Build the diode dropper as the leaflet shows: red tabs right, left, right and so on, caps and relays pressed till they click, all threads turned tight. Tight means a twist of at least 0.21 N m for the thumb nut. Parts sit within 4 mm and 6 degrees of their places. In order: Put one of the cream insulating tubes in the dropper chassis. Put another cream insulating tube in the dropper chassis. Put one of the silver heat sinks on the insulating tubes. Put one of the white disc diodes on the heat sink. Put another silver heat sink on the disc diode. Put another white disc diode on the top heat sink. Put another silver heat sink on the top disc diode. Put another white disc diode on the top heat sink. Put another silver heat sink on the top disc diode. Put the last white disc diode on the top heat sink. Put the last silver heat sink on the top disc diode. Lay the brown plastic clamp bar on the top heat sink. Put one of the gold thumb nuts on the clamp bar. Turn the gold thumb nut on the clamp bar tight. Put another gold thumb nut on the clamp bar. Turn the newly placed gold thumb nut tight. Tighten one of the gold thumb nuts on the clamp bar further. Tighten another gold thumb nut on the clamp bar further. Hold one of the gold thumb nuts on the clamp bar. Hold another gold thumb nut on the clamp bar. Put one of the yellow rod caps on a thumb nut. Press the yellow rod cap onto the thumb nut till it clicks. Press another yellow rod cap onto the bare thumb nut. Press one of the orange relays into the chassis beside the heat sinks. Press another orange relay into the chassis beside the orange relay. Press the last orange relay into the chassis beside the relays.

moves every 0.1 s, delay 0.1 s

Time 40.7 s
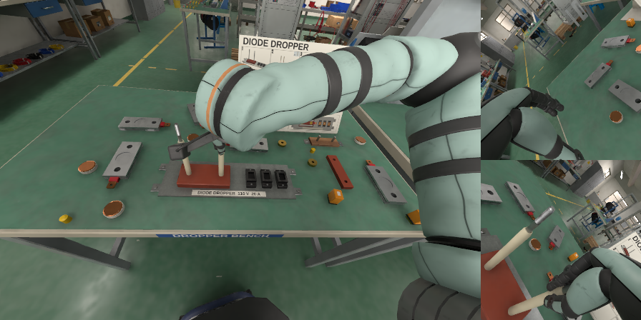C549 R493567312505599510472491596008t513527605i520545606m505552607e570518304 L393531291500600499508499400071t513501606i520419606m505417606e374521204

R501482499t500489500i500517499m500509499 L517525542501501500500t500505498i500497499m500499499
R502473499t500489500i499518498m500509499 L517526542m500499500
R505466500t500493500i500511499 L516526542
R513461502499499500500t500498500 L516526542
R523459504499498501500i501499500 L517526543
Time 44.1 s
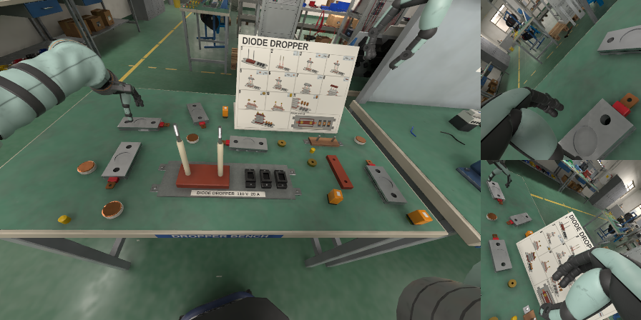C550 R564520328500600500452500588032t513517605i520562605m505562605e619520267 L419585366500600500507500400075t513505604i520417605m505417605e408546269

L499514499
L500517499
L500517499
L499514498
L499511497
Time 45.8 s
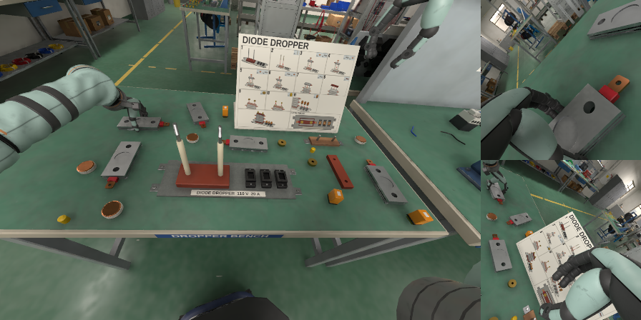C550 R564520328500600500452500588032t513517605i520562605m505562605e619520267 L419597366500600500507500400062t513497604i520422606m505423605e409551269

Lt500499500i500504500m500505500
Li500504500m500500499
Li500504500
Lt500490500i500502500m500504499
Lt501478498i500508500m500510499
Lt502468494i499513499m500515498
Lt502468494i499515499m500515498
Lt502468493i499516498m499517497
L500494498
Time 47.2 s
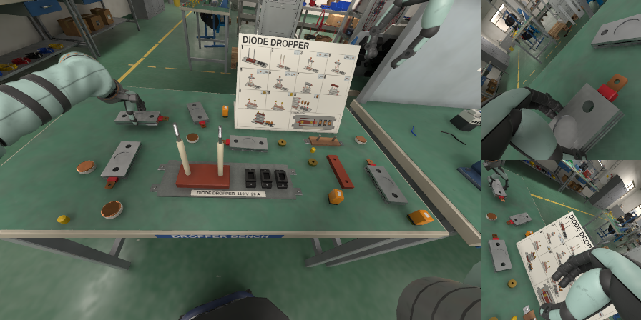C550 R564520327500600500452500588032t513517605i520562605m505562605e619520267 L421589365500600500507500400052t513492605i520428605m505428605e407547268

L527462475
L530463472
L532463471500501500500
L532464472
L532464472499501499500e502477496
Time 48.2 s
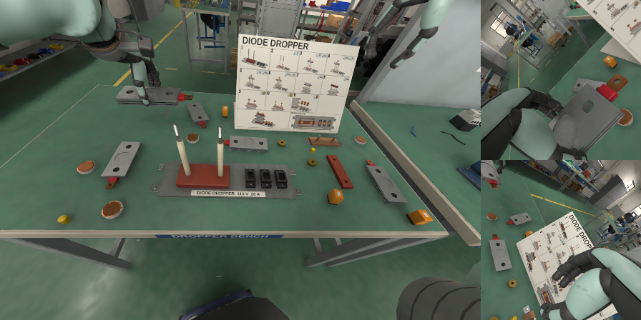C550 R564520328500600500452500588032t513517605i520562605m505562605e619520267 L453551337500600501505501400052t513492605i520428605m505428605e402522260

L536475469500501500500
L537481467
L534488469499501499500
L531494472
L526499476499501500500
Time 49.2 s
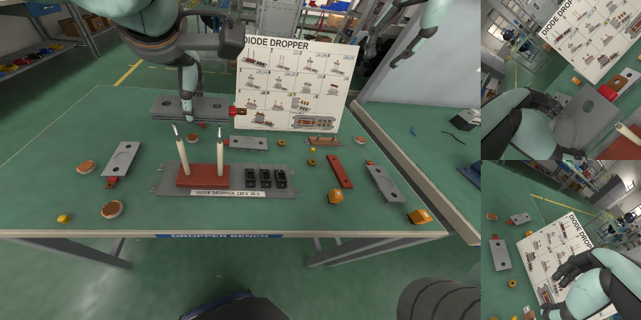C550 R564520328500600500452500588032t513517605i520562605m505562605e618520268 L482543312500600500502500400052t513492605i520428605m505428605e413507259

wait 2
Lm500516497
hold
Lt501468493
Lt500468493
hold
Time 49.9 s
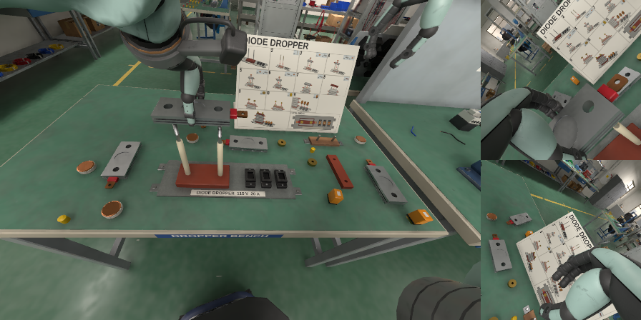C550 R564520328500600500452500588032t513517605i520562605m505562605e618520267 L482544312500600500502500400052t513492605i520428605m505428605e413507259

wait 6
L499498499
hold
hold
hold
L500501499
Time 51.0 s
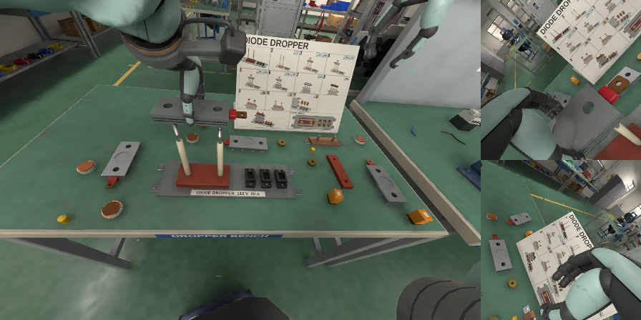C550 R564520328500600500452500588032t513517605i520562605m505562605e618520267 L482544312500600500502500400052t511492605i520428605m506427605e413507259

L501504499500499500500
L501505498500498500500
L501505498500498501500
L501505498
L500505499
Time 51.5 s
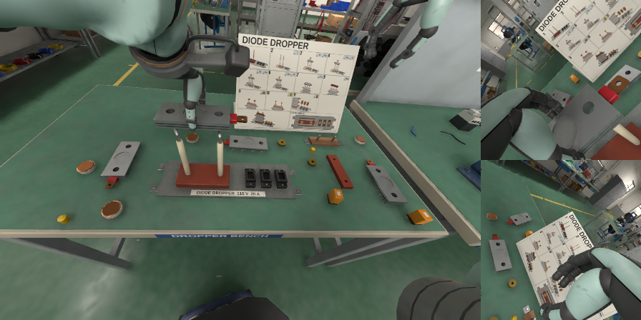C550 R564520328500600500452500588032t513517605i520562605m505562605e618520267 L483547312499600500504500400052t511492605i520428605m506427605e414508260

L500506499
L500507498
L499512498
L499516499
L499518498
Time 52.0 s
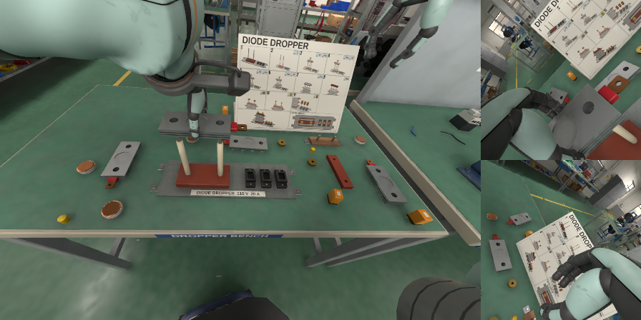C550 R564520328500600500452500588032t513517605i520562605m505562605e618520268 L483552312499600500504500400052t511492605i520428605m506427605e414510261

L499516498
L499512499
L500510498
L500513498
L499519499
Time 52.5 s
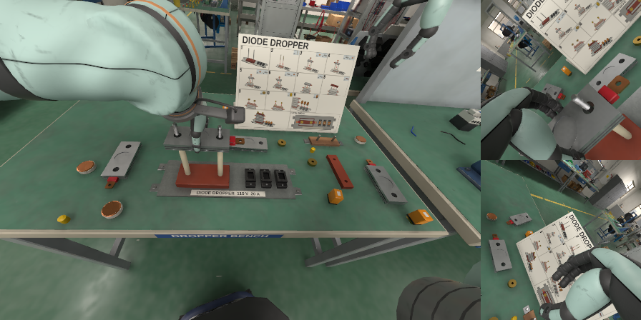C550 R564520328500600500452500588032t513517605i520562605m505562605e618520267 L483562312499600500504500400052t511492605i520428605m506427605e413514263

L499529499
L499537499
L499536499
L500532498
L500525498
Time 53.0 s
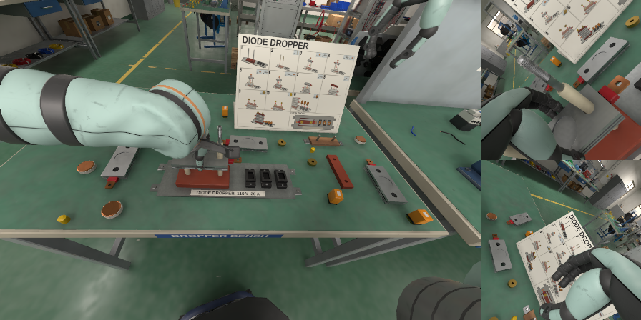C550 R564520328500600500452500588032t513517605i520562605m505562605e618520267 L483579312499600500504500400052t511492605i520428605m506427605e413524267

L500518498
L499513498
L499508498
L500505499
L500503499
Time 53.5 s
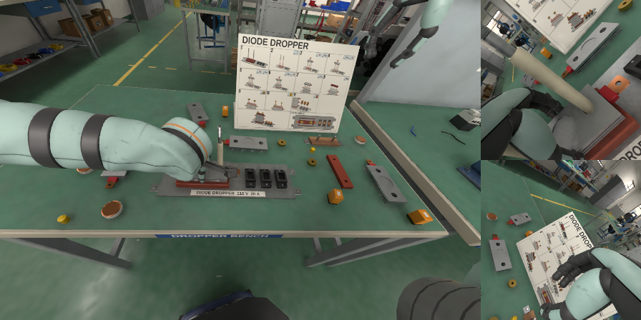C550 R564520328500600500452500588032t513517605i520562605m505562605e618520267 L483590312499600500504500400052t511492605i520428605m506427605e413530269

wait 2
L499500499t502484499i499508500m500508499
Lt500501500i500501500m500501500
Li500499500m500499500
Lt500501500i500498500m500498500
L499499498t500501500i500498500m500498500
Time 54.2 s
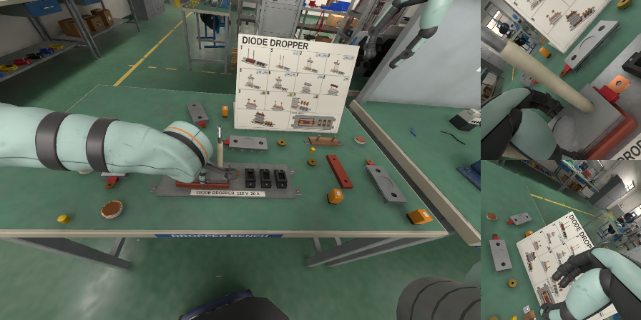C550 R564520328500600500452500588032t513517605i520562605m505562605e618520268 L483591312499600500504500400056t511495604i520427605m506426605e413531270

Lt500502500i500497500m500497500
Lt501509499i500492500m500492500
Lt501509500i500492500m500491500
Lt501507500i500495500m500495500
Lt501502500i500499500m499500500
Li500501500m500502500
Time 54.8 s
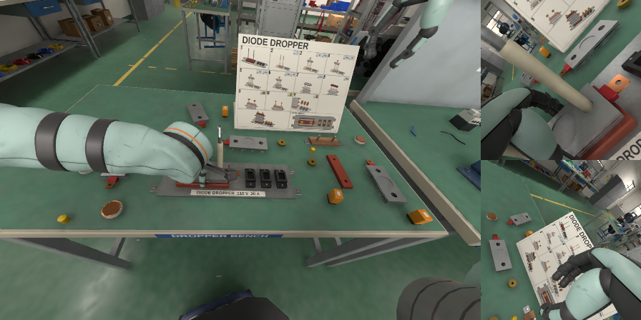C550 R564520328500600500452500588032t513517605i520562605m505562605e618520268 L483591312499600500504500400073t512503604i520418605m505418605e413531270

Lm500501500
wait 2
L500494499
L500487499
L499478499
L499468498
L500459498
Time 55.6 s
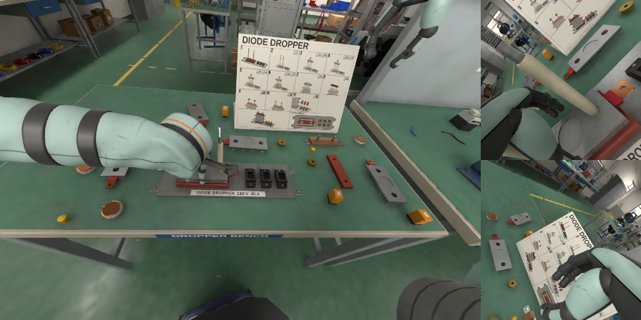C550 R564520328500600500452500588032t513517605i520562605m505562605e618520267 L483586312499600500504500400072t512503604i520419605m506418605e413528269

L500452498
L499447499
L499445500
L497452504500504500500e498488493
L494464512500511500500
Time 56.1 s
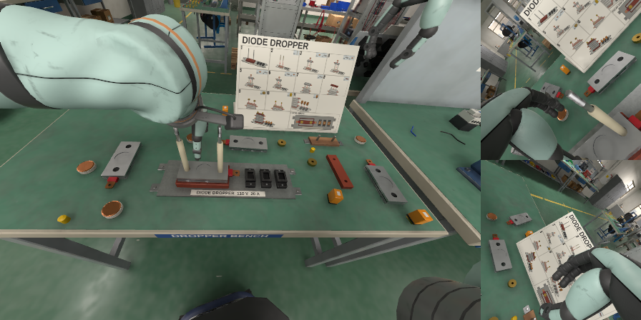C550 R564520328500600500452500588032t513517605i520562605m505562605e618520268 L483560312499600500504500400073t512503604i520419605m506418605e413513263

L490482519500515500500
L489502522500517500500
L489514522500519500500
L489518522500519499500
L489518522501518499500
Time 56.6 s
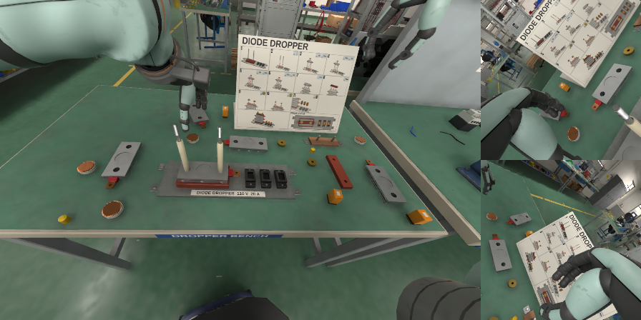C550 R564520328500600500452500588032t513517605i520562605m505562605e618520268 L479555323499600499476499403073t512503604i520419605m506418605e408522264

L489518521501518500500
L489518521501519500500
L490518522501519500500
L490518522501518500500
L490518521500518500500
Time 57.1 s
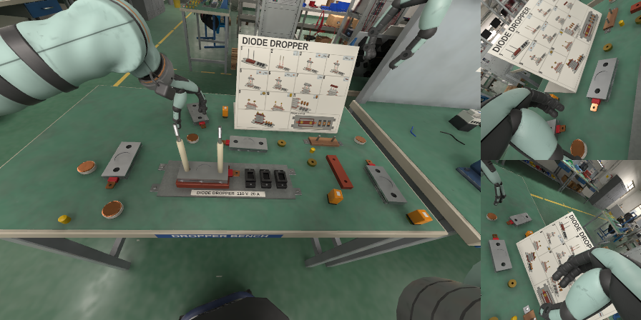C550 R564520328500600500452500588032t513517605i520562605m505562605e619520267 L473565336499600500443499418073t512503604i520419605m506418605e407538268

L489518521500518500500
L489518521501518500500
L491518519501516500500
L493520515501513500500
L495519509501509500500
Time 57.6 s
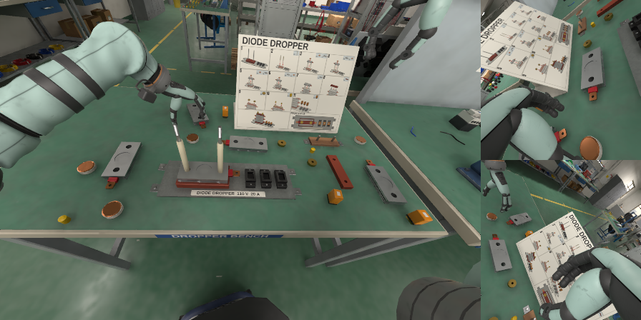C550 R564520328500600500452500588032t513517605i520562605m505562605e619520267 L468576348500600499419499441073t512503604i520419605m506418605e416548273

L497517504501505500500
L498512500
hold
hold
hold
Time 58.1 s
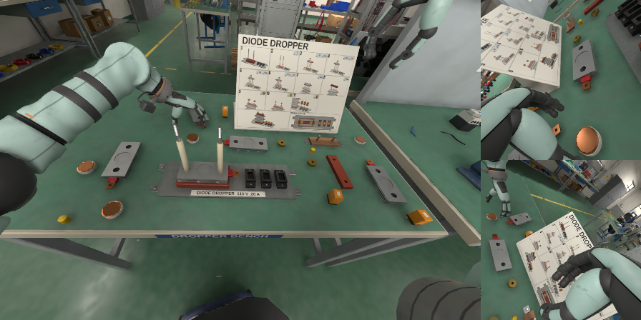C550 R564520328500600500452500588032t513517605i520562605m505562605e619520267 L467584351500600500414500449073t512503604i520419605m506418605e420553274

L500504498t500496500i500503500m500503500
L500510498t500494500i500505500m500505500
L501513498t500494500i500505500m500505500
L501514498t500495500i500505500m500505500
L501516498t500492500i500504500
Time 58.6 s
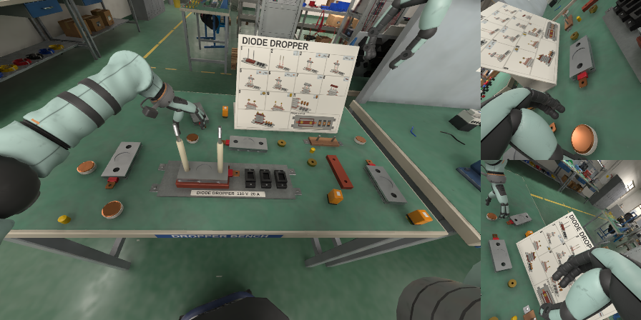C550 R564520328500600500452500588032t513517605i520562605m505562605e619520267 L467589351500600500414500449063t513498604i520423605m506422605e420555274

L501516498t500498500i500502500
L500512498
L499508498
L499503498
Lt500501500
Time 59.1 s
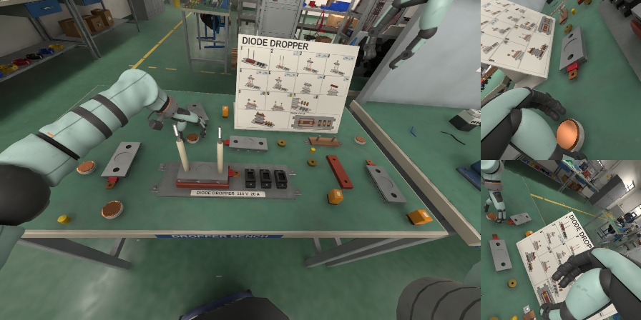C550 R564520328500600500452500588032t513517605i520562605m505562605e619520267 L467597351500600500414500449056t513495604i520426605m506425605e420560273

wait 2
Lt500494500i500505500m500505500
hold
Li500505500m500505500
Lt500495500i500505500m500505500
Lt500496500i500505500m500505500
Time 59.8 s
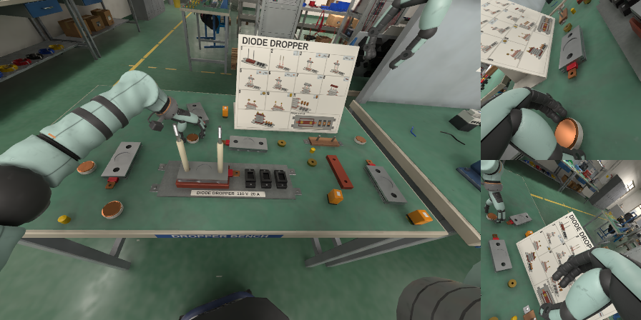C550 R564520328500600500452500588032t513517605i520562605m505562605e619520267 L467597351500600500414500449047t513490604i520431605m505430605e420560273

Lt500496500i500505500m500505500
Lt500496500i500505500m500505500
Lt500496500i500505500m500505500
Lt500499500i500505500m500505500
Lt500498500i500501500m500501500
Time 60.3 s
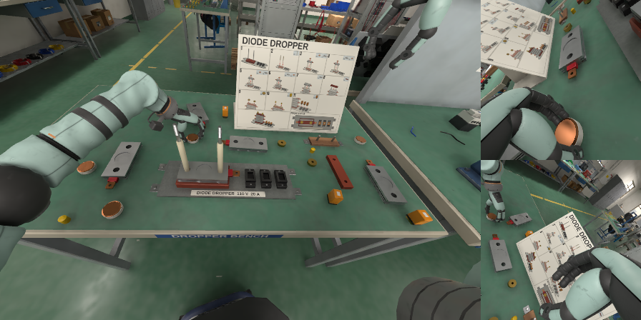C550 R564520328500600500452500588032t513517605i520562605m505562605e618520267 L467597351500600500414500449036t513486604i520438605m505437606e420560273

Lt501491499i499503500m500503499
Lt501484497i499505499m500505498
Lt501483496i499507498m500507497
Lt501483496i499509498m500509497
L500494498
L500488498
L500479497501498500500
L501470493500496500500
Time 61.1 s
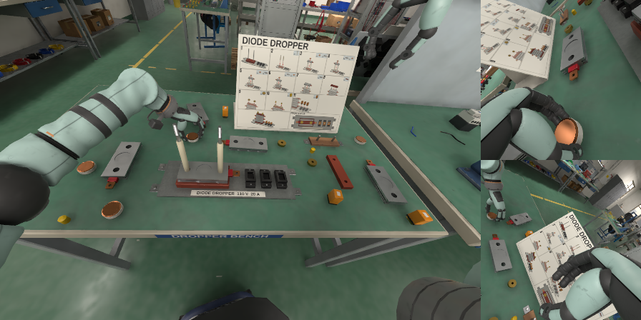C550 R564520328500600500452500588032t513517605i520562605m505562605e619520267 L467595351500600500414500449033t513484604i520439605m506437605e420559273

L503463487500492500500
L506458481500487500500e481477494
L508457477500484499500e481473493
L509458475500482499500
L509458475499481500500
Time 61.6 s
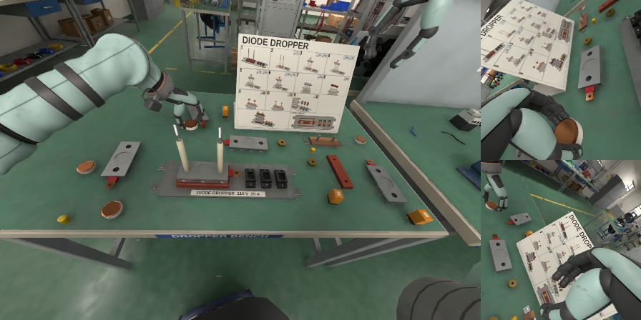C550 R564520328500600500452500588032t513517605i520562605m505562605e619520267 L470576344500600501426500433033t513484604i520439605m506437605e411548270

L509459475499482500500
L509460474500482499500
L509460474500482499500
L508463474499481500500
L509468475499481500500
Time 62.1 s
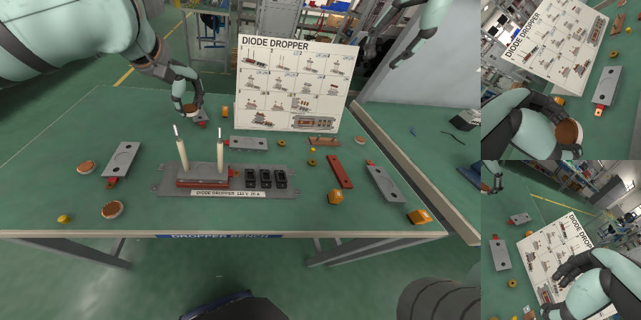C550 R564520328500600500452500588032t513517605i520562605m505562605e619520267 L475554330500600501454501411033t513484604i520439605m506438605e407529266

L509475475500482500500
L509483475500482500500
L508497475499482499500
L508513476499483499500
L506528481500486500500
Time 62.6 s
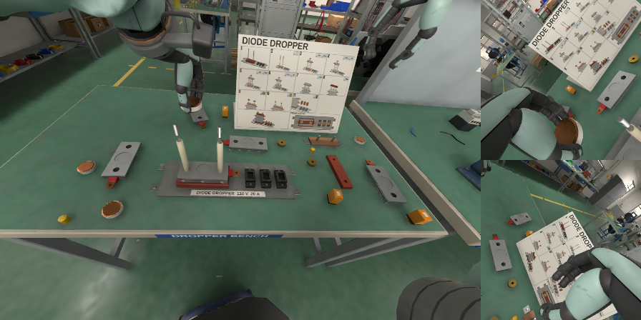C550 R564520328500600500452500588032t513517605i520562605m505562605e618520268 L480545317500600500488500401033t513484604i520439605m506438605e410512261

L504540489500492500500
L501544495499497500500
L500541498
L500535498500500500500
L499529498
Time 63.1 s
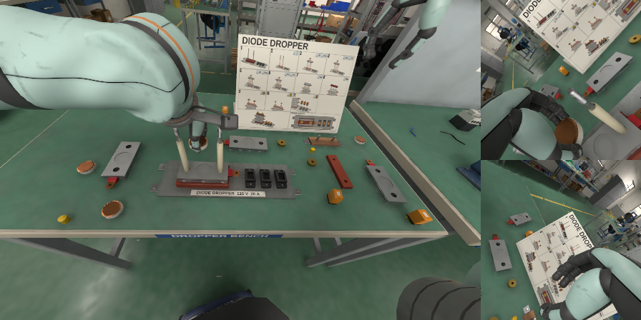C550 R564520328500600500452500588032t513517605i520562605m505562605e618520268 L482566312500600500501500400033t513484604i520439605m506438605e411517264

L499522498
L500515498
L500509499
L499503499
hold
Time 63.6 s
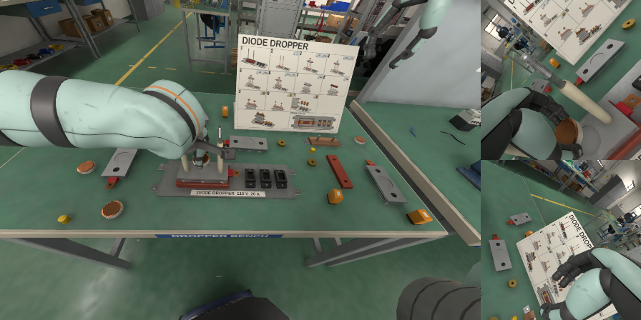C550 R564520328500600500452500588032t513517605i520562605m505562605e618520268 L482577312500600500502500400033t513484604i520439605m506438605e411523266

hold
hold
L500503499
L501509499
L501512499
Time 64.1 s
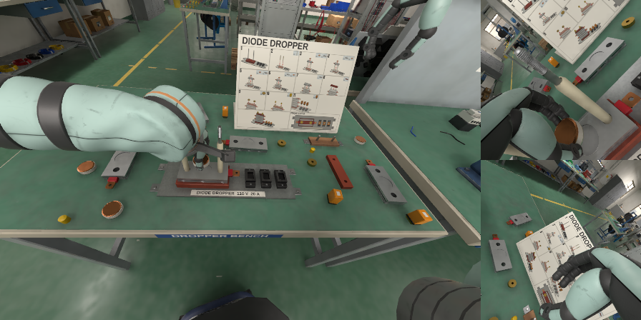C550 R564520328500600500452500588032t513517605i520562605m505562605e618520268 L482579312500600500502500400033t513484604i520439605m506438605e411524266

L501512499
L501511499499500500500
L501510498
L500508499
L499505499
